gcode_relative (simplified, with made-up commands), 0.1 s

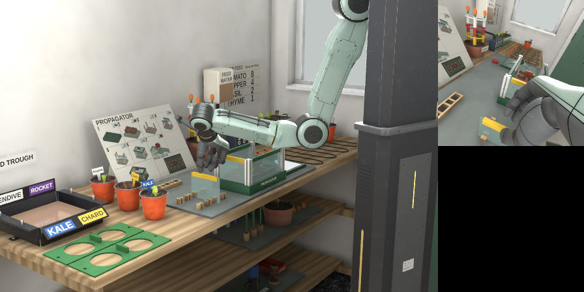R 455 306 133, 32 11 -94, 34 -94 1, 22, tips 20 36 148, 31 76 150, 8 77 150, -13 48 79. Camera -1167 1240 684, 83 -51 -25, -52 -85 -1

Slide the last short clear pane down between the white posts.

G91 G1 X-0.2 Y-0.3 Z-5.2 A0.0 B0.0 C0.0 S18.2
M100 (thumb) 0.3 2.7 0.1
M100 (index) 0.0 -3.0 -0.5
M100 (middle) 0.0 -2.4 0.0
